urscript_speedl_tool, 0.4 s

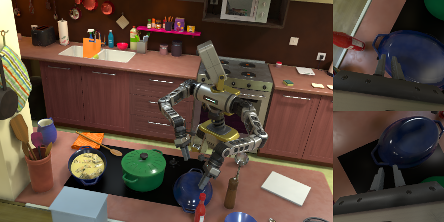R 174 1035 1427, 31 86 -40, -44 -24 -86, 24. L 230 1031 1192, -43 86 -28, -8 27 96, 16. Base. Camera 1131, 3 46 89, 100 -6 0

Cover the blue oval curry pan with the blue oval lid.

speedl(in_tool([0.055, -0.077, 0.060, 0.40, -0.14, -0.50]), a=5) # right
rq_move(218) # right
speedl(in_tool([0.000, 0.000, 0.000, 0.00, 0.00, 0.00]), a=5) # left
rq_move(218) # left
set_base([0.000, 0.000, 0.000])
